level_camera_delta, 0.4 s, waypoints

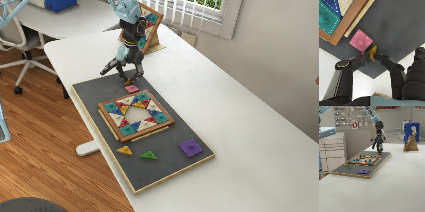R -82 766 1079, -5 100 3, -95 -6 30, 9, tips 0 -17 176, 30 119 162, 0 15 178, -30 120 161. Base. Camera 822, 5 65 76, 100 -8 0

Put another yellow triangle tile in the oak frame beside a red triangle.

R501467485500515500491t500504498i500494505m500495498r500493505 B500500500
